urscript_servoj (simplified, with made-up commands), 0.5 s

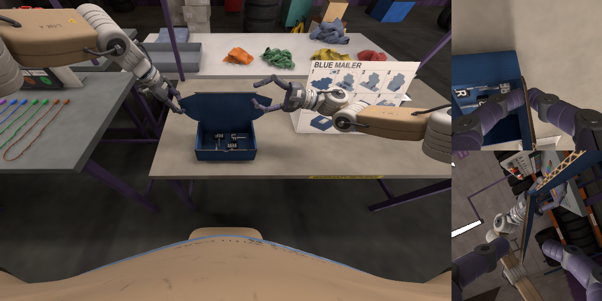R joints 81 36 -116 66 40 47 -54, 529 -100 253, 16 99 2, -47 10 -88, 30, tips 0 -24 146, 0 23 146. L joints 107 18 -122 59 -46 34 -33, 571 169 159, 18 -39 -91, 98 7 16, 0, tips 0 6 145, 0 -7 146. Torso joints 492. Base. Head 0 55. Camera 96 0 551, 57 0 -82, 0 -100 0
right: servoj([1.4135, 0.6321, -2.0307, 1.1571, 0.6958, 0.8173, -0.9355])
right: rq_move(193)
right: set_thumb([0.000, -0.024, 0.146])
right: set_index([0.000, 0.023, 0.146])
left: servoj([1.8651, 0.3110, -2.1340, 1.0281, -0.7978, 0.5975, -0.5757])
left: rq_move(255)
left: set_thumb([0.000, 0.006, 0.145])
left: set_index([0.000, -0.007, 0.146])
set_torso([0.492])
set_base([0.000, 0.000, 0.0000])
set_head([-0.0004, 0.9587])

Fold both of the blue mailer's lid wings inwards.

right: servoj([1.6578, 0.7617, -2.2053, 1.2669, 0.4371, 0.7660, -0.7965])
right: rq_move(195)
right: set_index([0.000, 0.024, 0.146])
left: servoj([1.8657, 0.3126, -2.1331, 1.0309, -0.7977, 0.5953, -0.5751])
left: set_thumb([0.000, -0.016, 0.131])
left: set_index([0.000, 0.027, 0.123])
set_base([0.000, 0.000, 0.0003])
